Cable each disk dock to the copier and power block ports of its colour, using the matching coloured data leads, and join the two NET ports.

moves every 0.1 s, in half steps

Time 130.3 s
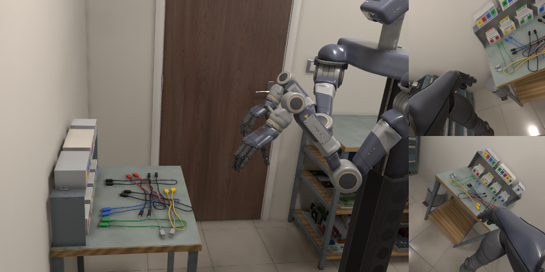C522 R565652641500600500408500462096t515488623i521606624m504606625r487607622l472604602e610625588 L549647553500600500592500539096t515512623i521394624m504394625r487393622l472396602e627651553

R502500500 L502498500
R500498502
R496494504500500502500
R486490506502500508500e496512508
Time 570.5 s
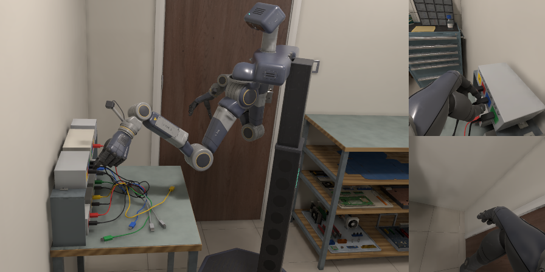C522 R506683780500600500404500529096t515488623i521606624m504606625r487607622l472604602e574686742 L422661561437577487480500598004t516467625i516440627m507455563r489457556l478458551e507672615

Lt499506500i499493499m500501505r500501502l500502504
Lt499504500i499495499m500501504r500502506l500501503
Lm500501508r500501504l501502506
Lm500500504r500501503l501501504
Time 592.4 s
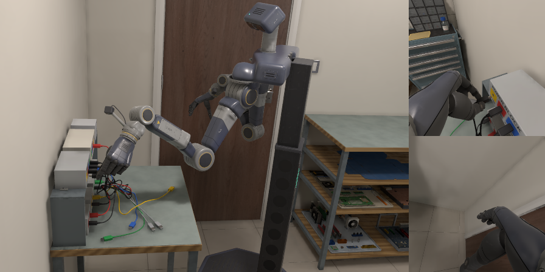C522 R506683780500600500404500529096t515488623i521606624m504606625r487607622l472604602e574686742 L429662546446584493488500599000t517463624i517442625m507455562r490457556l478458551e508668607

hold
L501496498500502500500t499475489i504525488
L497498497t499477490i504523489
L497498497t498479491i503522490
L496496499499500502500t499479492i504521491
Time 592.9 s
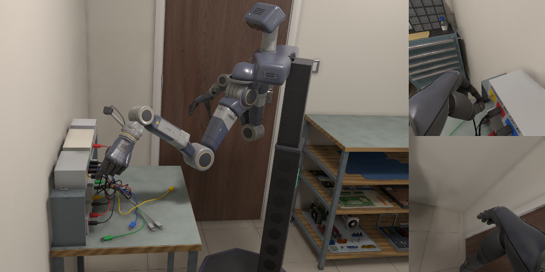C522 R506683780500600500404500529096t515488623i521606624m504606625r487607622l472604602e574686742 L428662545446584494489500599000t517463624i516442625m507455562r490457556l478458551e507667607

L496494500t499480492i503520491
Li499519492
L500496500t502480493
L500498500t503480493i503518493
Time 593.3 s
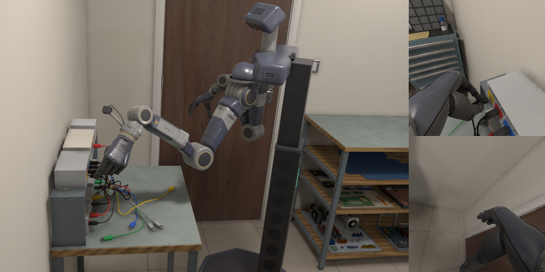C522 R506683780500600500404500529096t515488623i521606624m504606625r487607622l472604602e574686742 L427662545445583494489500599000t513463624i516442625m507455562r490457556l478458551e507667606

L497498501
L495496502
hold
hold
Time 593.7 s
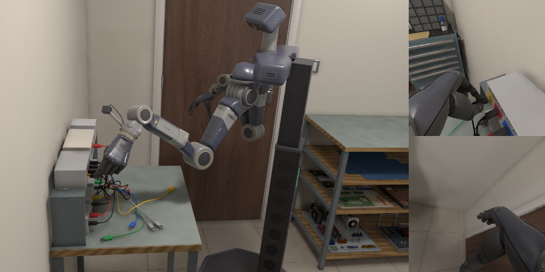C522 R507683780500600500404500529096t515488623i521606624m504606625r487607622l472604602e574686742 L426661545445583494488500599000t513463624i516442625m507455562r490457556l478458551e506666606

hold
Lt505481493
hold
L502498501
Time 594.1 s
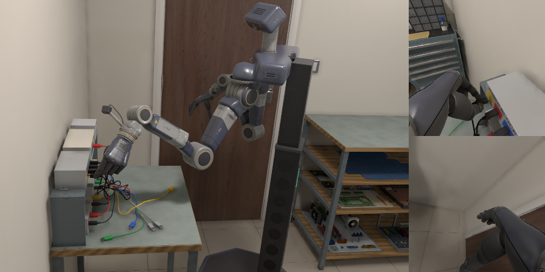C522 R507683780500600500404500529096t515488623i521606624m504606625r487607622l472604602e574686742 L426661545445584494488500599000t513463624i516442625m507455562r490457556l478458551e506666606

L508498501
L513500500
L515500501e512506496
L514498503
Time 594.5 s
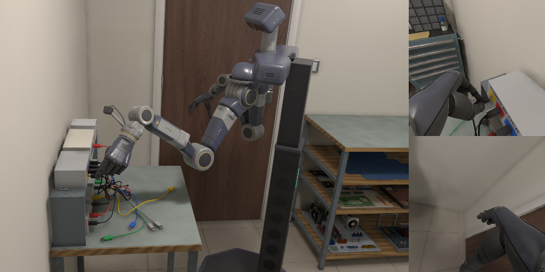C522 R506683780500600500404500529096t515488623i521606624m504606625r487607622l472604602e574686742 L428662545445583494489500599000t516464625i516442625m507455562r490457556l478458551e508667606

hold
hold
hold
L499500497500502500500
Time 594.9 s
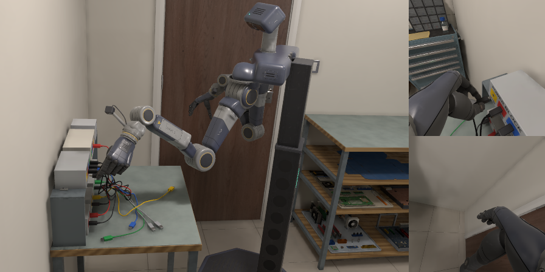C522 R506683780500600500404500529096t515488623i521606624m504606625r487607622l472604602e574686742 L429662546445583494489500599000t516464625i516442625m507455562r490457556l478458551e508668606

L495500496
L495498496
L496496499
L498496499
